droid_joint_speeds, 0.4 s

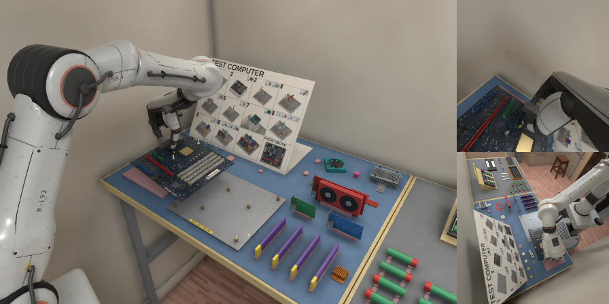R joints -24 29 85 27 77 -123, 550 399 111, -3 13 -99, -22 97 13, 21, tips 24 35 177, 21 92 177, 9 64 89, -14 61 80, -31 59 72. Torso joints 406. Base. Camera 165 -453 667, 49 67 -56, 79 -61 -4

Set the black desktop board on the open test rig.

[0.35, 0.07, -0.11, -0.24, 0.34, -0.29, 0.95, 0.000, 0.000, 0.000, 0.001, 0.004, 0.001, 0.000, 0.000, 0.000, 0.000, 0.000, 0.000, 0.000, 0.000, 0.000, 0.000, 0.000, 0.000, 0.000]
